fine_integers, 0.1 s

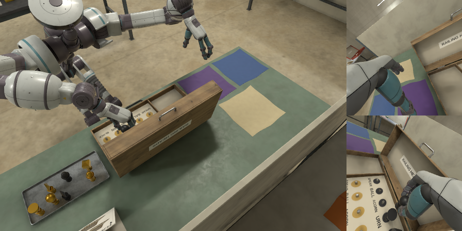R 761 -154 182, 0 -1 -100, 86 51 0, 31, tips 21 31 153, 30 81 154, 5 83 154. L 751 367 309, 0 0 -100, -100 0 0, 119, tips 22 14 152, 30 -130 154, 6 -130 154. Base. Camera 1358 -428 1056, -43 43 -79, 74 67 -4
76122,-15440,18168,15498,27243,-93,3063,2121,3080,15347,2968,8117,15444,541,8250,15412,75135,36739,30878,-22206,22209,26,11900,2153,1367,15190,2991,-12964,15358,582,-13014,15448,0,0,0

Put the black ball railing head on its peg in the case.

76386,-10440,18168,14572,27832,-19,1564,2206,4560,15013,2916,7144,15179,592,7848,15252,75154,36883,30806,-22218,22218,0,11900,2153,1367,15190,2991,-12964,15358,582,-13014,15448,-3,-4,0
